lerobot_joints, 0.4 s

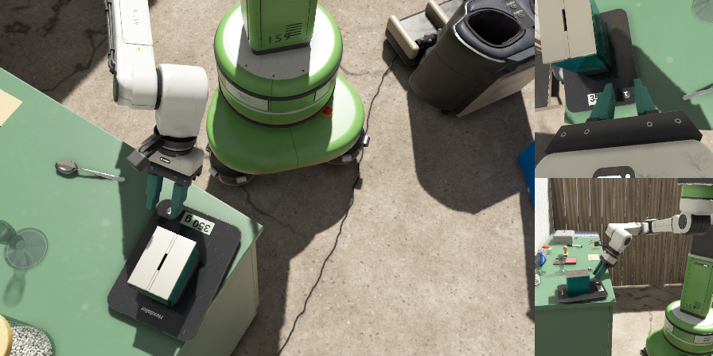R joints 129 77 -96 127 -124 65 38, 568 -364 65, 46 -33 -82, -58 -81 0, 35. Torso joints 389. Camera 927 -261 917, -40 9 -91, 22 98 0
{"j1.pos": 128.7, "j2.pos": 76.9, "j3.pos": -95.7, "j4.pos": 126.8, "j5.pos": -124.4, "j6.pos": 65.1, "j7.pos": 38.2, "grip.pos": 38, "t1.pos": 389.0}

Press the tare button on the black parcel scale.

{"j1.pos": 128.7, "j2.pos": 76.2, "j3.pos": -96.6, "j4.pos": 126.7, "j5.pos": -125.5, "j6.pos": 64.8, "j7.pos": 38.2, "grip.pos": 0, "t1.pos": 389.0}
